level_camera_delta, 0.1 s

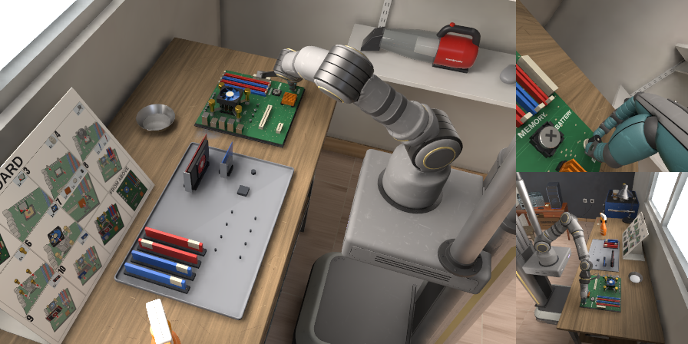R 132 893 1099, 7 99 14, 30 -15 94, 0, tips 13 31 104, 13 52 105, 5 37 56. Base. Camera 926, 2 76 65, 100 -3 0

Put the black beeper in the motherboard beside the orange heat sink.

R499501500500499500499t501505498i501495498m500500500 B500500500
